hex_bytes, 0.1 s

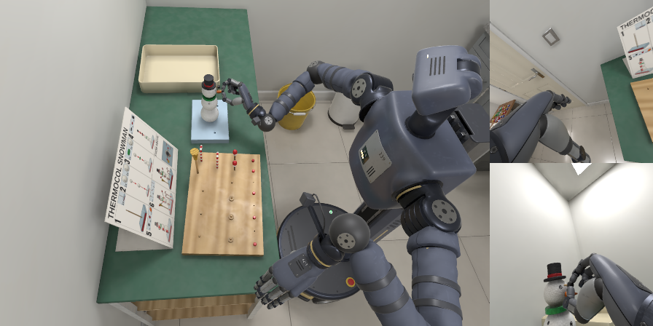R -28 884 910, -96 12 24, 6 -78 62, 1, tips 18 34 106, 19 57 108, 7 44 67, -10 42 60, -22 40 54. L 138 741 170, 0 100 0, 88 0 48, 96, tips 15 12 123, 21 -106 124, 4 -106 125, -13 -107 122, -28 -104 102. Base. Camera 1090, 6 84 54, 100 -7 0

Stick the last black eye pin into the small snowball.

8027FD80B8347FC7F4FFF800800800800800800800800800800800800800800800800800800800800800000800800800800800800800800800800800800800800800800800800
